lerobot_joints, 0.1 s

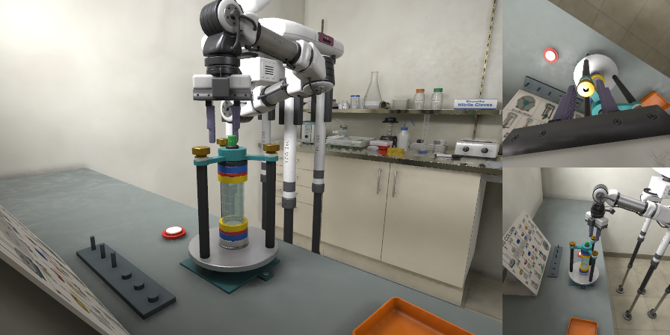R joints -87 104 78 94 75 100 132, 646 318 241, 0 0 -100, -62 79 0, 36. Torso joints 675. Base. Camera 1077 737 302, -76 -61 -20, -63 78 0
{"j1.pos": -87.0, "j2.pos": 104.0, "j3.pos": 78.0, "j4.pos": 94.0, "j5.pos": 74.9, "j6.pos": 100.5, "j7.pos": 132.0, "grip.pos": 33, "t1.pos": 674.8, "forward.pos": 0.0, "left.pos": 0.0, "turn_left.pos": 0.0}

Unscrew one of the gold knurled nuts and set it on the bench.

{"j1.pos": -86.6, "j2.pos": 103.1, "j3.pos": 77.3, "j4.pos": 93.9, "j5.pos": 75.6, "j6.pos": 101.4, "j7.pos": 150.3, "grip.pos": 17, "t1.pos": 674.9, "forward.pos": -0.1, "left.pos": -0.1, "turn_left.pos": 0.0}
